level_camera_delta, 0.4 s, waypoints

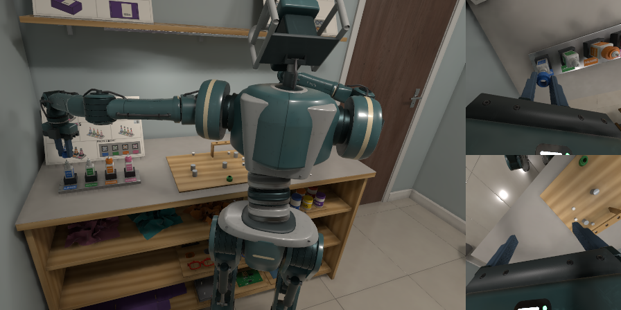R 229 407 1162, 0 100 0, -99 0 17, 110. L -600 524 970, 1 100 0, 99 -1 -16, 25. Base. Camera 663, 3 44 90, 100 -8 0

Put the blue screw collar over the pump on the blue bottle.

L501518497500500500475 B500500500
